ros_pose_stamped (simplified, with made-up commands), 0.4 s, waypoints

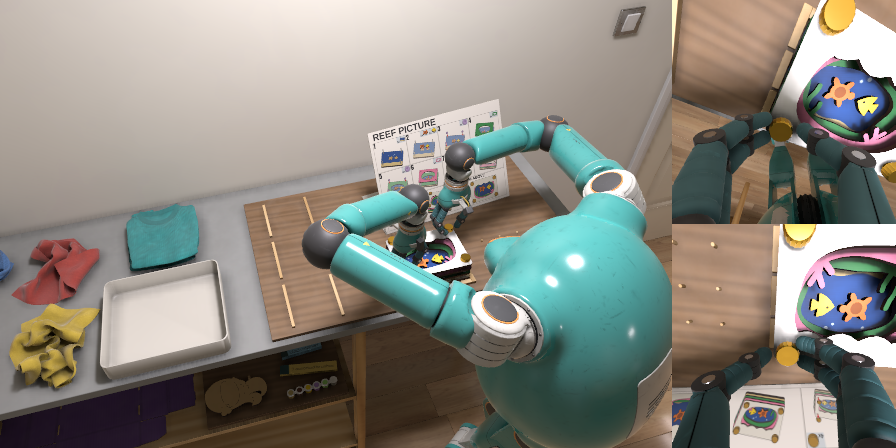R 379 -156 100, -2 0 -100, 39 92 0, 26, tips 0 -22 145, 12 21 146, -12 21 147. L 366 40 101, 0 0 -100, -16 -99 0, 26, tips 0 22 146, 12 -21 146, -12 -22 147. Base. Camera -181 785 1174, 52 -48 -71, -70 -71 -4
right_pose: {position: {x: 0.3792, y: -0.1555, z: 0.1004}, orientation: {x: -0.198, y: -0.980, z: 0.000, w: 0.009}}
right_gripper: {position: 0.0257}
right_thumb: {thumb_x: 0.0000, thumb_y: -0.0217, thumb_z: 0.1450}
right_index: {index_x: 0.0115, index_y: 0.0207, index_z: 0.1461}
right_middle: {middle_x: -0.0115, middle_y: 0.0215, middle_z: 0.1465}
left_pose: {position: {x: 0.3663, y: 0.0403, z: 0.1009}, orientation: {x: 0.997, y: -0.080, z: -0.001, w: 0.000}}
left_gripper: {position: 0.0264}
left_thumb: {thumb_x: 0.0000, thumb_y: 0.0222, thumb_z: 0.1457}
left_index: {index_x: 0.0115, index_y: -0.0208, index_z: 0.1463}
left_middle: {middle_x: -0.0115, middle_y: -0.0218, middle_z: 0.1471}
base: {forward: 0.0000, left: 0.0000, turn_left: 0.000}

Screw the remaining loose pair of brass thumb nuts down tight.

right_pose: {position: {x: 0.3829, y: -0.1561, z: 0.1010}, orientation: {x: 0.274, y: -0.962, z: -0.006, w: 0.007}}
right_gripper: {position: 0.0266}
right_thumb: {thumb_x: 0.0000, thumb_y: -0.0218, thumb_z: 0.1450}
right_index: {index_x: 0.0115, index_y: 0.0196, index_z: 0.1459}
right_middle: {middle_x: -0.0115, middle_y: 0.0211, middle_z: 0.1464}
left_pose: {position: {x: 0.3688, y: 0.0420, z: 0.1009}, orientation: {x: 0.921, y: 0.389, z: -0.001, w: 0.000}}
left_gripper: {position: 0.0265}
left_thumb: {thumb_x: 0.0000, thumb_y: 0.0222, thumb_z: 0.1456}
left_index: {index_x: 0.0115, index_y: -0.0208, index_z: 0.1462}
left_middle: {middle_x: -0.0115, middle_y: -0.0217, middle_z: 0.1470}
base: {forward: 0.0001, left: 0.0000, turn_left: 0.000}
